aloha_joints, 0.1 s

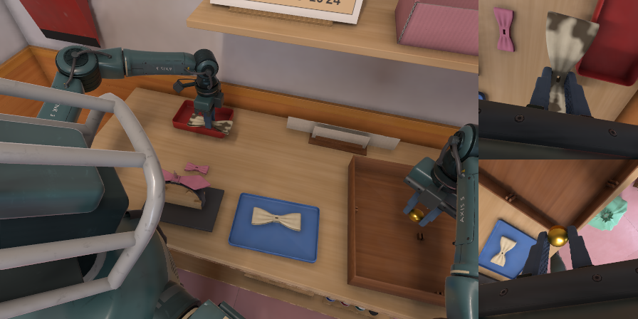R joints 106 54 -88 73 -85 108 -145, 513 -391 233, -1 0 -100, -27 -96 1, 26. L joints 110 32 -117 76 -69 80 -32, 554 216 120, -1 0 -100, 93 36 -1, 19. Torso joints 357. Base. Camera 43 -272 783, 51 37 -77, 60 -80 1
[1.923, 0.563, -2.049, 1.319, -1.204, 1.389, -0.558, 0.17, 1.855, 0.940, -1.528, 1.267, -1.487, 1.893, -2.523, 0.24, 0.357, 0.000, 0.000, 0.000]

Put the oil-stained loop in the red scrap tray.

[1.813, 0.473, -2.036, 1.056, -1.209, 1.380, -0.715, 0.13, 1.855, 0.940, -1.528, 1.266, -1.487, 1.893, -2.524, 0.00, 0.357, 0.000, 0.000, 0.000]
